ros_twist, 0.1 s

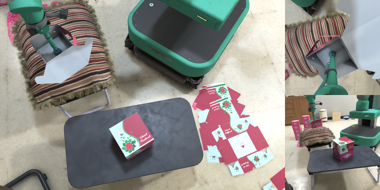R 602 -290 416, 0 -1 -100, 63 78 -1, 0. Camera 822 261 1285, -28 -19 -94, -56 83 1

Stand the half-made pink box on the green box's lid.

twist: {linear: {x: 0.055, y: 0.237, z: -0.006}, angular: {x: 0.00, y: 0.00, z: 0.00}}
gripper: {position: 0.000}
